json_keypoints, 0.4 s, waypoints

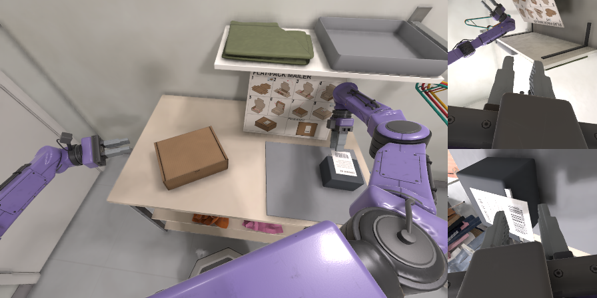R 370 -618 883, -59 21 -78, 68 -39 -62, 38. L 582 169 985, 2 -99 -12, 97 -1 26, 22. Base. Head -20 54. Camera 119 -25 1470, 55 -20 -81, -34 -94 0
{"right": {"points": [440.5, -642.7, 976.4, 349.8, -606.7, 900.8, 389.3, -629.4, 864.9]}, "left": {"points": [578.8, 288.5, 998.6, 602.0, 169.2, 990.1, 561.3, 169.6, 979.0]}, "base": [0.0, 0.0, 0.000], "head": [-0.348, 0.941]}

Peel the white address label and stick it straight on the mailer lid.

{"right": {"points": [428.7, -660.0, 976.2, 337.9, -624.4, 900.5, 377.4, -647.2, 864.7]}, "left": {"points": [578.9, 288.6, 998.5, 602.1, 169.3, 990.0, 561.4, 169.6, 978.9]}, "base": [-0.1, 0.0, 0.000], "head": [-0.350, 0.940]}
